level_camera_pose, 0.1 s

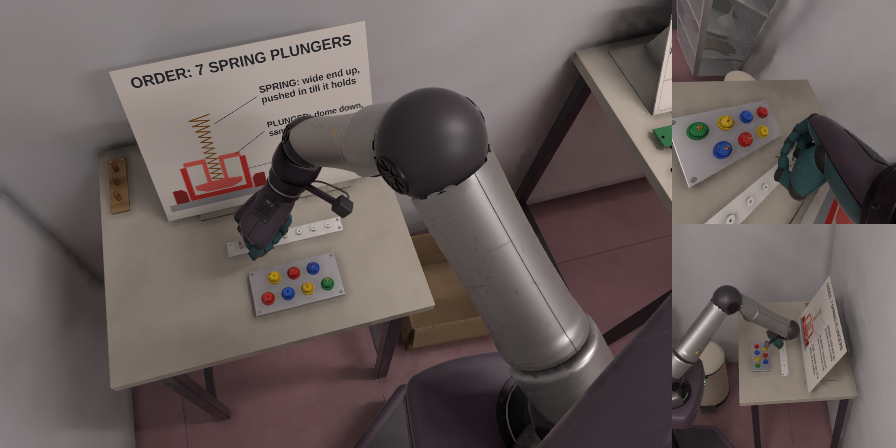R -135 855 409, -7 99 10, -69 2 -72, 0, tips 17 37 106, 19 52 108, 7 44 70, -10 40 63, -21 40 57. Base. Camera 898, -2 88 47, 100 2 0
R466714352493599510431502428000t500500500i500500500m500500500r500500500l500500500 B500500500

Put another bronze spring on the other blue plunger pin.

R470713340496599511431505428000t500501499i500499499
